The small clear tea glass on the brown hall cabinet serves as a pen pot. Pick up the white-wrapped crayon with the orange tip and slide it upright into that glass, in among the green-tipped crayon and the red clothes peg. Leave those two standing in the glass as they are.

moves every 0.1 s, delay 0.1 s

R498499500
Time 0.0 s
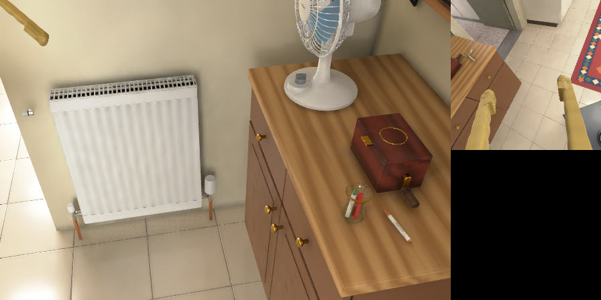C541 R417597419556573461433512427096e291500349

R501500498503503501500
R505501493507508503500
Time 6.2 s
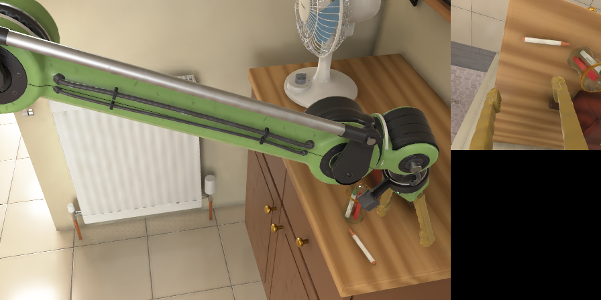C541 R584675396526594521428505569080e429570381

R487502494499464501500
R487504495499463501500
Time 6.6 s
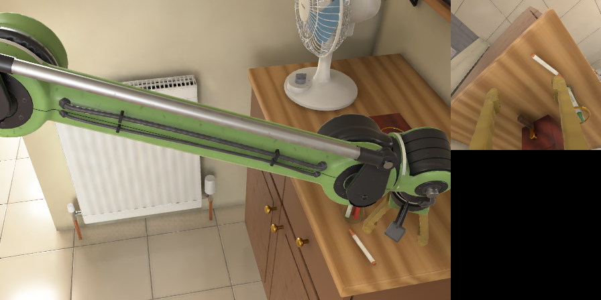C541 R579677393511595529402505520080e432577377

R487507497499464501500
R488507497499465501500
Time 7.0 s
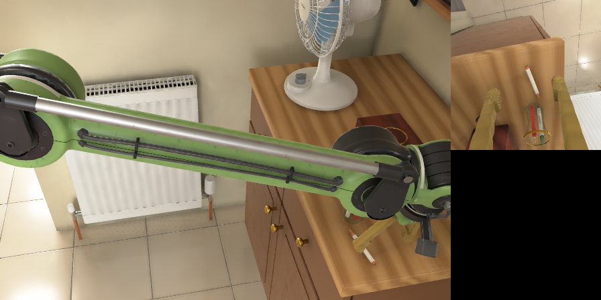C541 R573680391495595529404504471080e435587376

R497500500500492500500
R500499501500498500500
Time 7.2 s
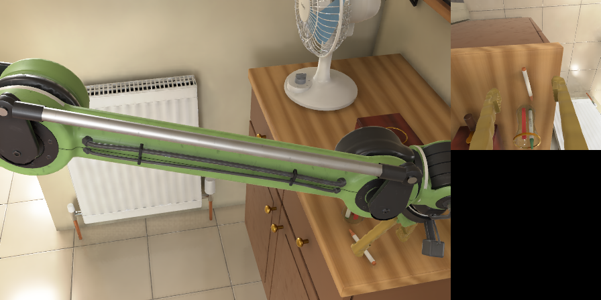C541 R573680392493596529406504465080e435589376

hold
hold
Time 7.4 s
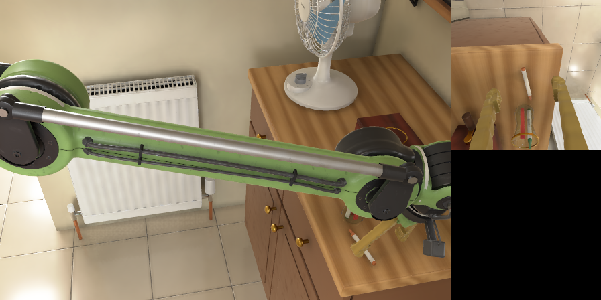C541 R573680391493596529406504465080e435589376

hold
R500499500
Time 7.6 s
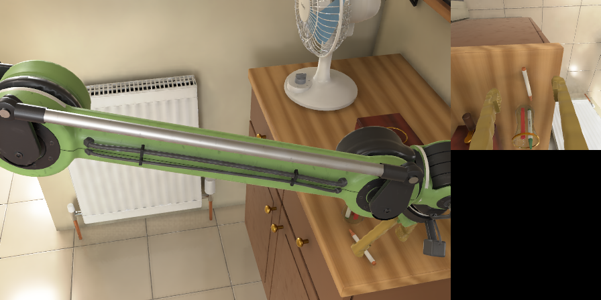C541 R573680391493596529406503465080e435590376

R500506501499500500460
R501516502498500499460
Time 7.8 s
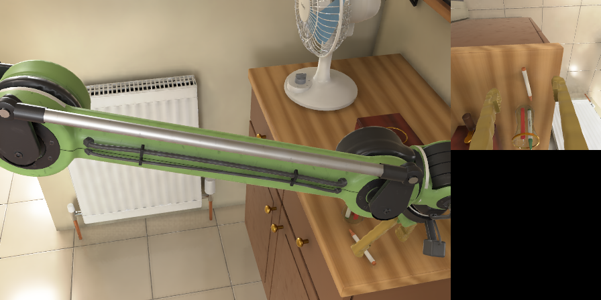C541 R573680391493596529406503465080e435590376

R501521504497500499460
R501519504497500499500
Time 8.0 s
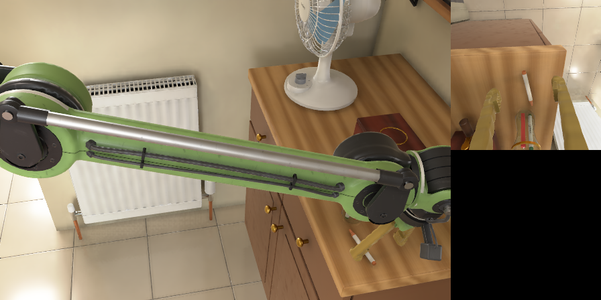C541 R573686392493596526406503465076e436592377

R500515503498500499460
R499512502498499499460
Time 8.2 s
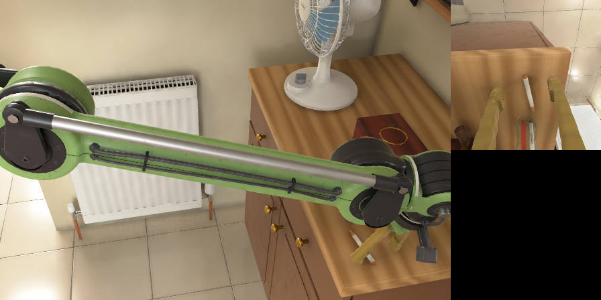C541 R573690393494597525406503465059e436593378

R500509502499499499462
R500506502
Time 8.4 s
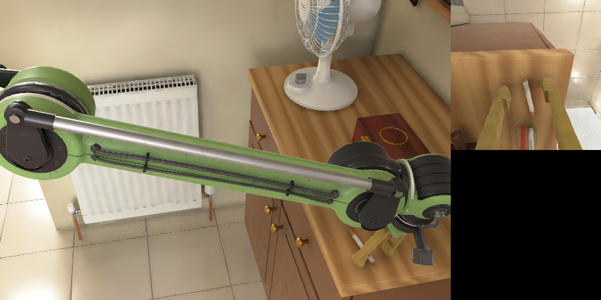C541 R573692393494597524407504464042e436594379

R500504501
R499503501
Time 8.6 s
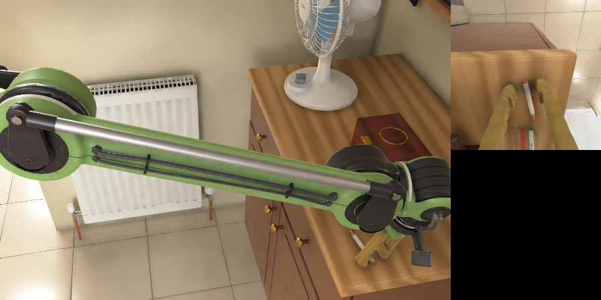C541 R573694393494597524407504464024e436594379

R500503501
hold
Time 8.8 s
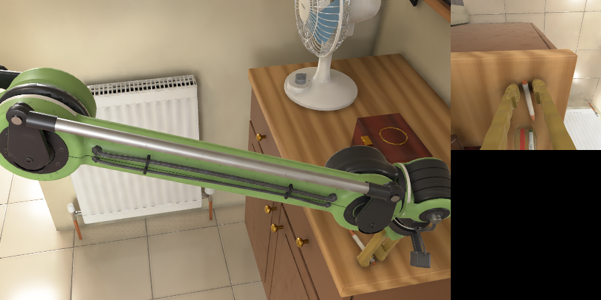C541 R573694393494597524407504464021e437594379

hold
R500501501500501500486
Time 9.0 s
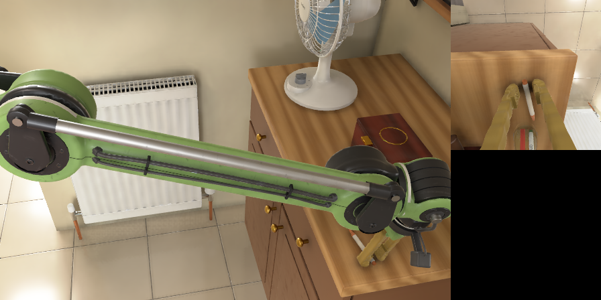C541 R573694393494597524407503464021e437595379

hold
R500501501500500499500
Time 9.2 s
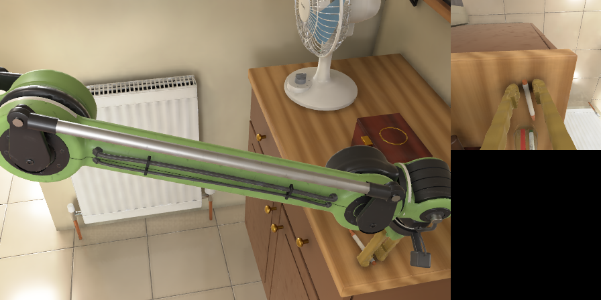C541 R573694393494597524407503465021e437595379

hold
hold
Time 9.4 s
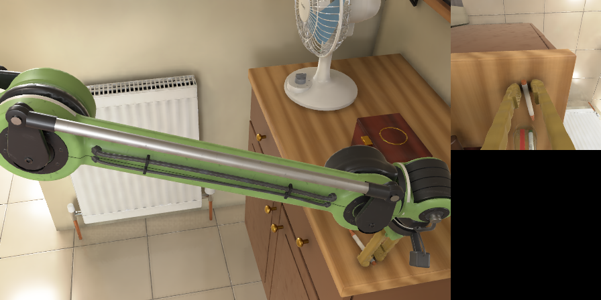C541 R572694393494597524407503464009e436594379

R501501501
hold
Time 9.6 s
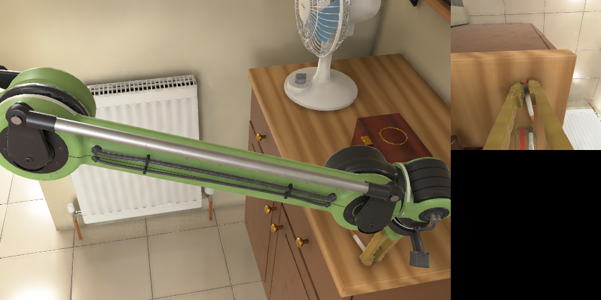C541 R572694393495597524407503464006e436594379

hold
R501498501
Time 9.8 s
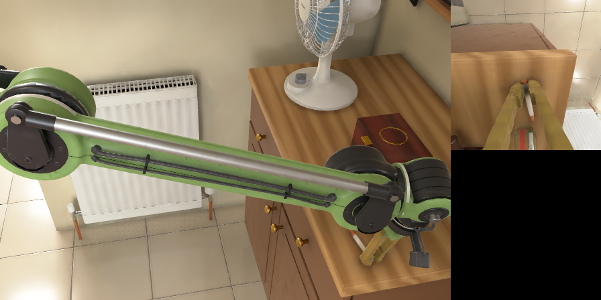C541 R572694393495597524407504464006e436594379

R501494501500500500500
R500488501
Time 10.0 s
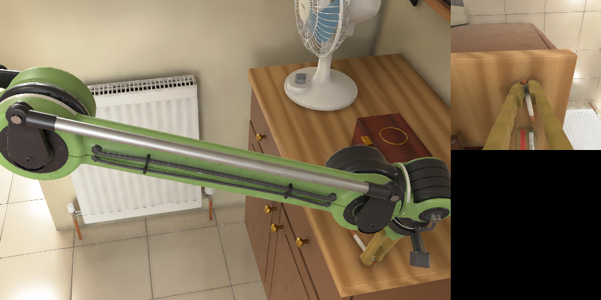C541 R573693393494597524407503464006e436594379

R500484500499500499500
R499480496495499497500
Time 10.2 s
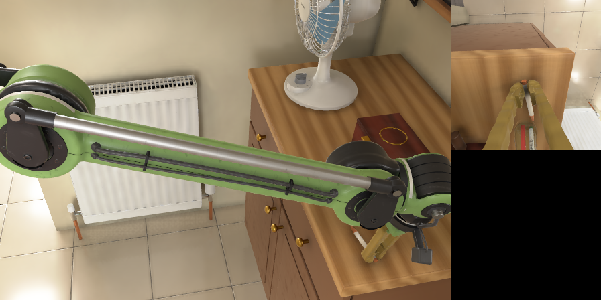C541 R573690393495597523407504464006e436591379

R497476493490499495500
R496472493485498492500
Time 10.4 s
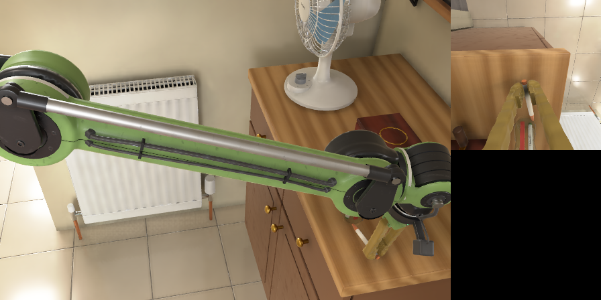C541 R572685392498599516407504463006e434583380

R497470494481498490500
R497467495478498489500
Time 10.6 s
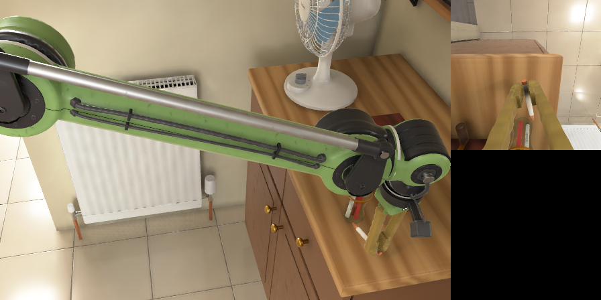C541 R572679390505600503408506461006e430572384

R496464497477497488500
R495462500476497488500
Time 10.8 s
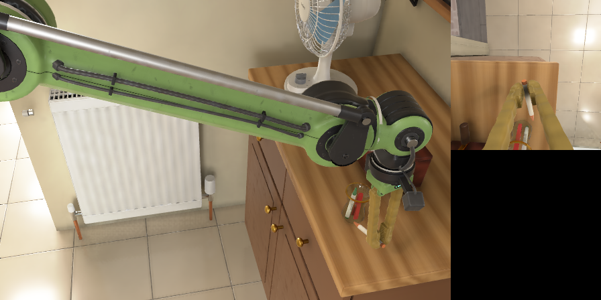C541 R571673389512599491409507459006e427567386

R495462503475497488500
R495462508475497488500
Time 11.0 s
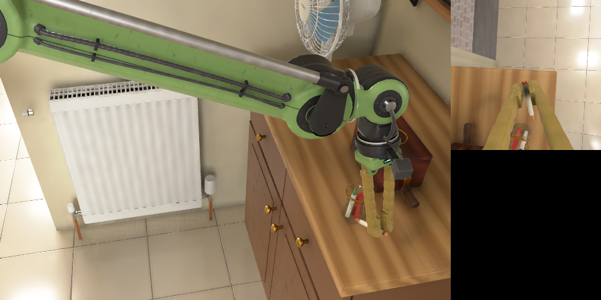C541 R570663389523592470411508455006e420555393

R494463512475497487500
R494466517475498487500
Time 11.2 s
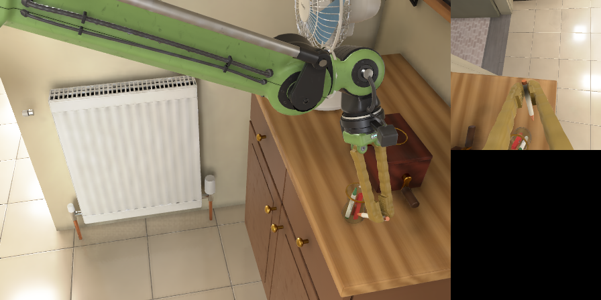C541 R569655392533583455413508451006e415549398

R493470523474498487500
R493475528474497488500
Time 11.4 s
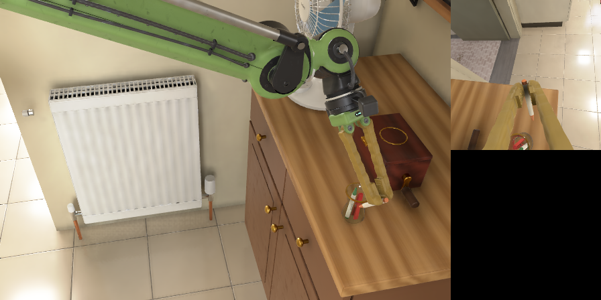C541 R568649396541570441415506448006e413548404

R493479531475497488500
R493486534475498487500
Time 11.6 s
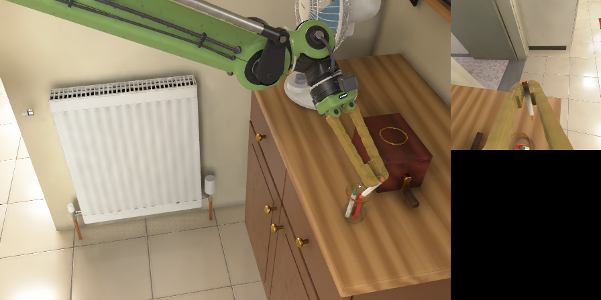C541 R567645401546558433416505446006e412548407

R493493536475498487500
R494497531479498489500
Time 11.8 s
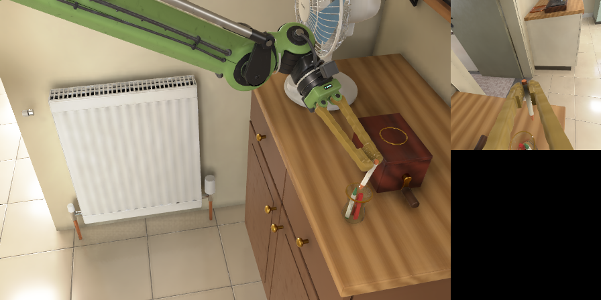C541 R565643410554536424418502443006e412554417

R495499521486499493500
R497500511492500496500
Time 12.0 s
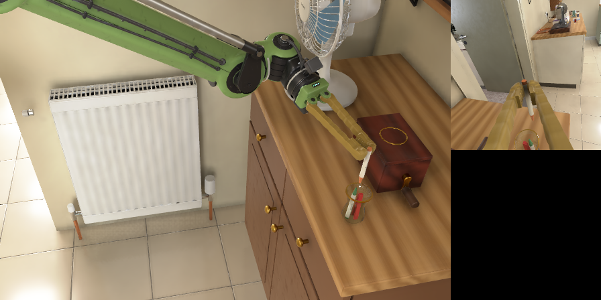C541 R564643415557524421419500442006e413558421

hold
hold
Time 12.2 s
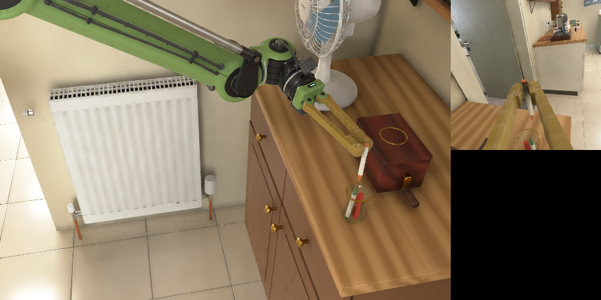C541 R564643416557521420419500442006e414560423

hold
hold
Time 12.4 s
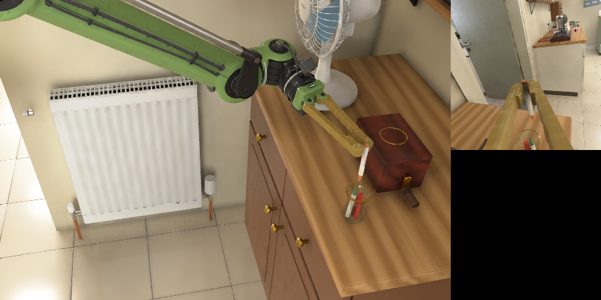C541 R564643416557521420419500442006e414560423

R499499501
R499499502
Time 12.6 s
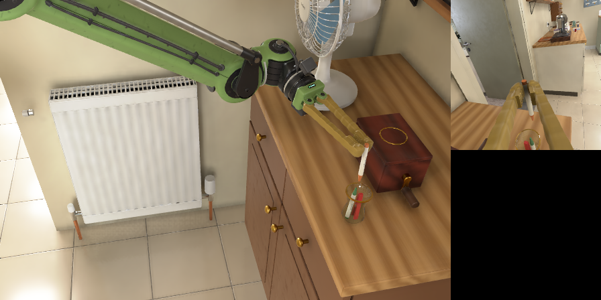C541 R564643416557521420419500442006e414560423

R500502507
R501505512
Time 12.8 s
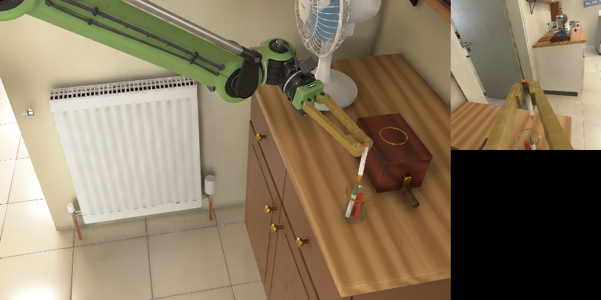C541 R564644417557521420419500442006e414561423

R501510515501500500500
R500514514
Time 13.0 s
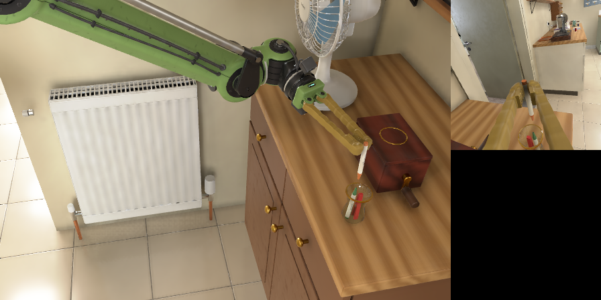C541 R565646420557521420418500442006e415563425

R500518508
R500520503
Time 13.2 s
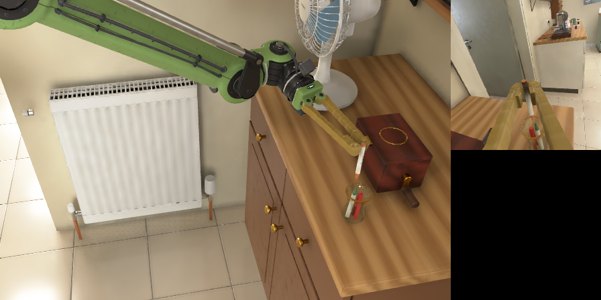C541 R565650422557522420419500442006e416567426

R500520500
R500520500
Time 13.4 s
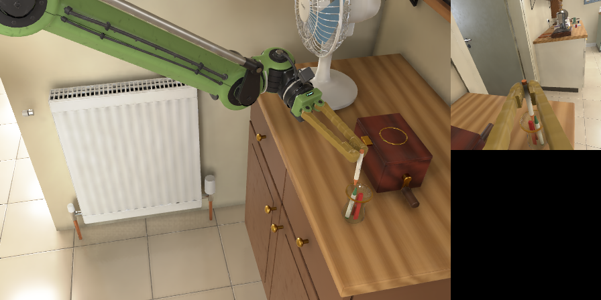C541 R565655422557521420419500442006e417570427

R500521500
R500520500501500500500
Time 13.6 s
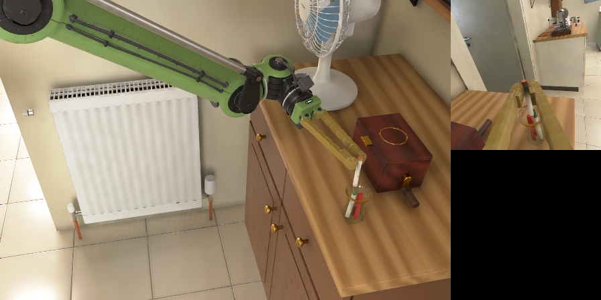C541 R565660422557521420419500442006e418573427

R500518501
R500516501
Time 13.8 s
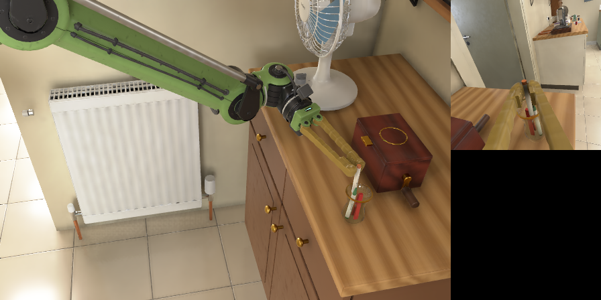C541 R566664422557522421419501442006e419576428

R499514500
R499510500
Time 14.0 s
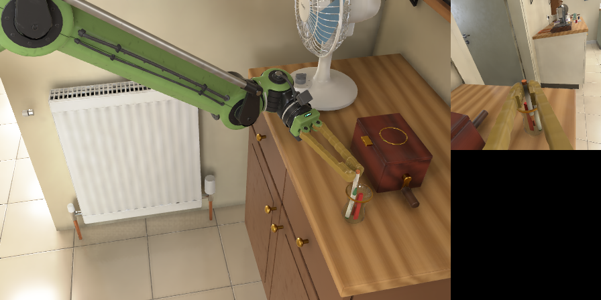C541 R566667422557522421419501442006e420578428

R499506500
R500503501
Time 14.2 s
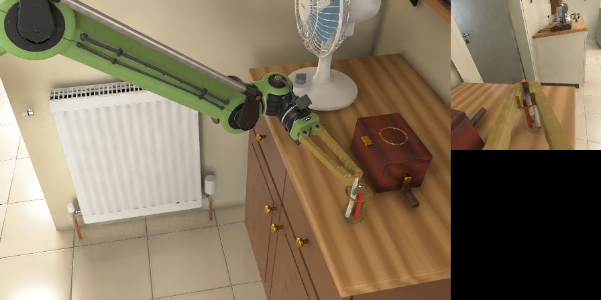C541 R566669422557522421419501442006e420579428

hold
hold
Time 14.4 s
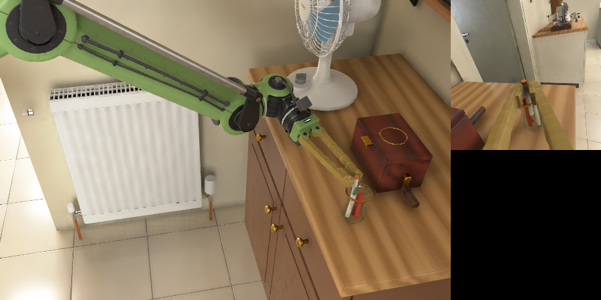C541 R566669422557522421419501442006e421580428

R499499501500500500514
hold
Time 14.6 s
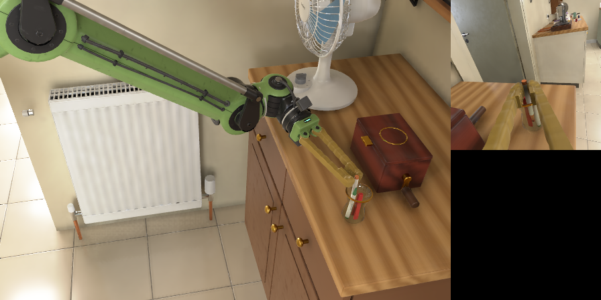C541 R566669422557522421419501442006e421580428

hold
hold
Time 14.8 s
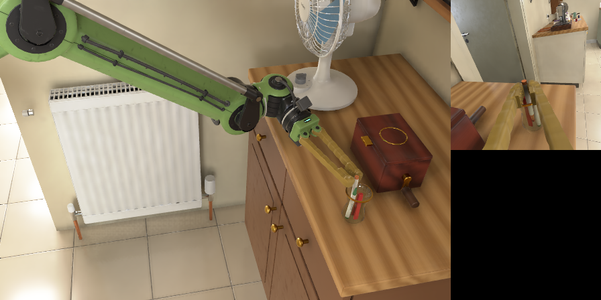C541 R566670422557522421419501442012e421580428

hold
hold
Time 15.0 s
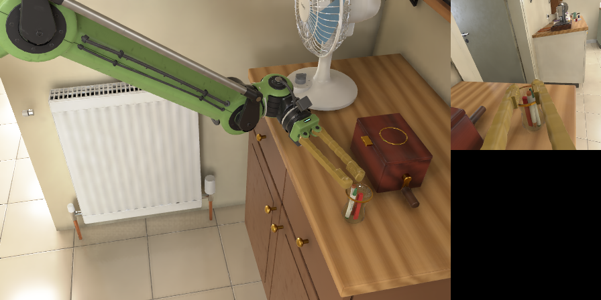C541 R566670422557522421419501442020e421580428

R499498500500500500504
R498494502
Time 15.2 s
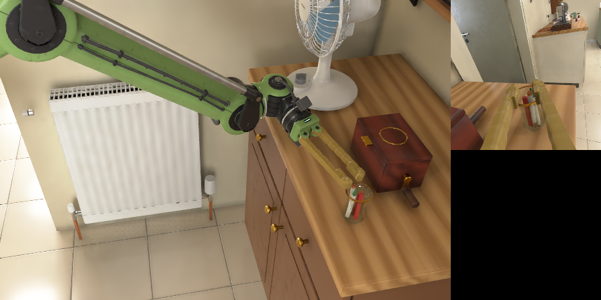C541 R566669422557522421419501442024e421579428

R496487504500500500512
R492478509
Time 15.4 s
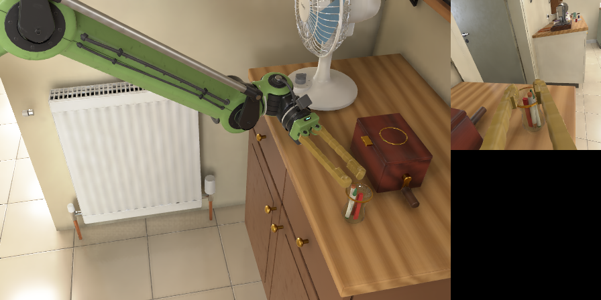C541 R565667423557522421419501442028e420578428

R488470515499500500520
R484468521
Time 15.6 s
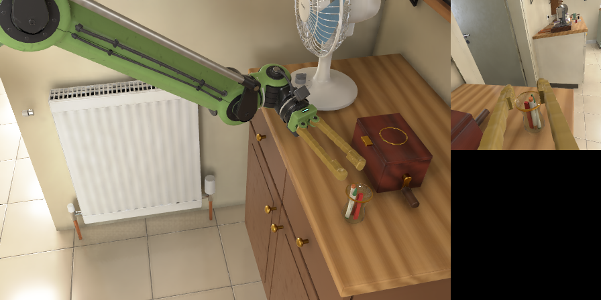C541 R563661426557522421419500442042e417573429

R482470525500500499518
R484475523
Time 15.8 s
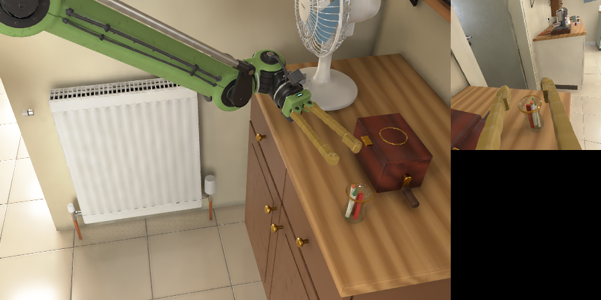C541 R559654431557522421419501442053e414568431

R487482518
R492490511
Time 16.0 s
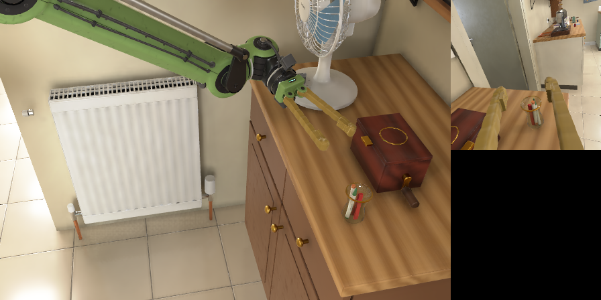C541 R556650435557522421419501442060e412565432

R496495505
hold
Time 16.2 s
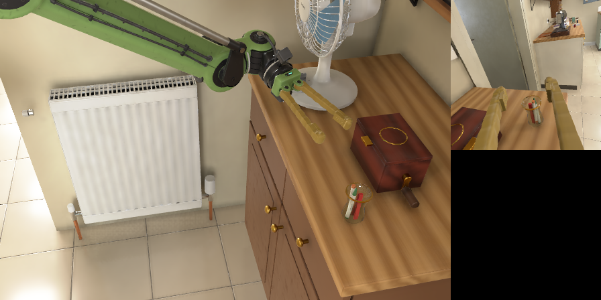C541 R556649436557522421419501442060e411564433

hold
hold
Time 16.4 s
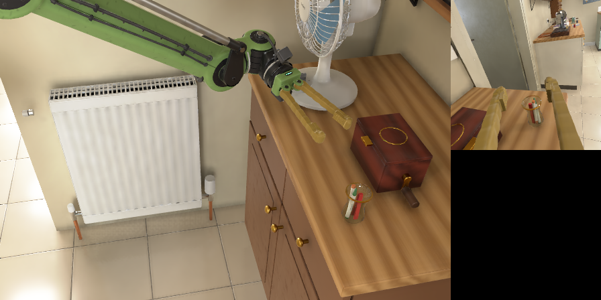C541 R556649436557522421419501442060e411565433

hold
R499500500
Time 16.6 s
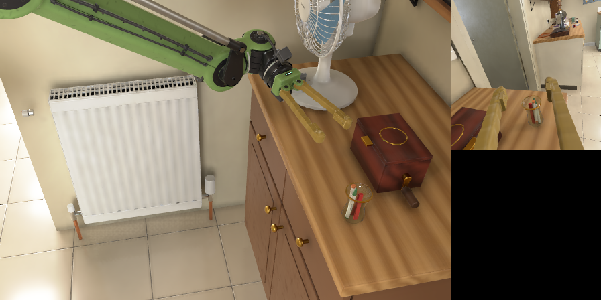C541 R556649436557522421419501442060e411565433

hold
R499500501
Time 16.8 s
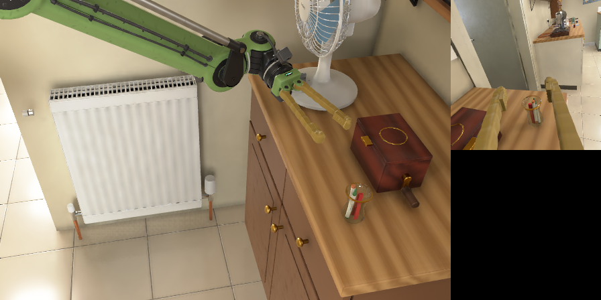C541 R556649436557522421419501442060e411565433

hold
hold
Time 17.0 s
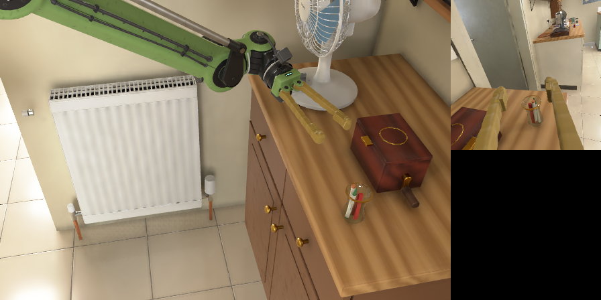C541 R556650436557522421419501442060e411565433

hold
hold
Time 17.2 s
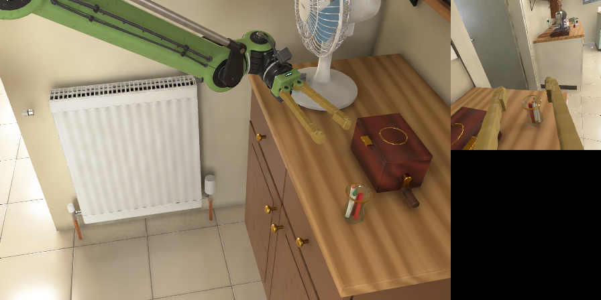C541 R556650436557522421419501442060e411565433

hold
hold
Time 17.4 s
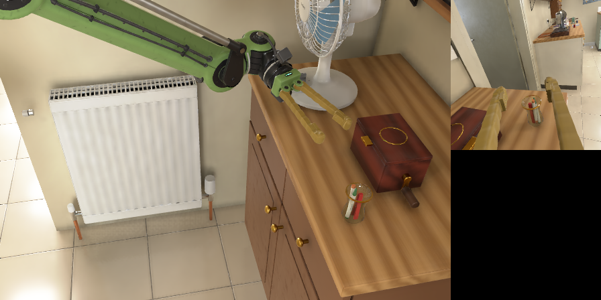C541 R556650436557522421419501442060e411565433

hold
hold
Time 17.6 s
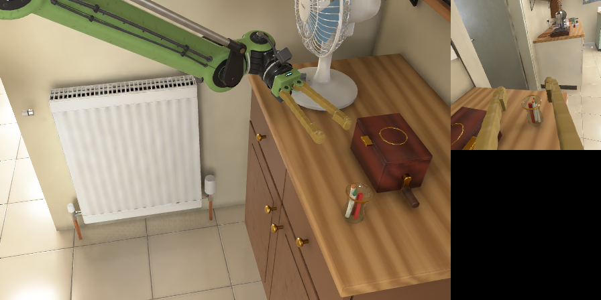C541 R556650436557522421419501442060e411565433

done
